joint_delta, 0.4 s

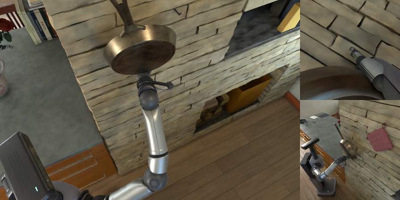R joints 128 47 95 72 104 38 19, 626 -173 1542, 78 24 58, 42 50 -76, 0, tips 54 81 66, 18 34 54, 4 36 50, -10 41 52. Torso joints 827. Camera 36 -394 2170, 52 18 -84, 31 -95 0

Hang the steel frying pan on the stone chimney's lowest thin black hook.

R483499509475543554444500t500500500i500502495m500502496r500500497
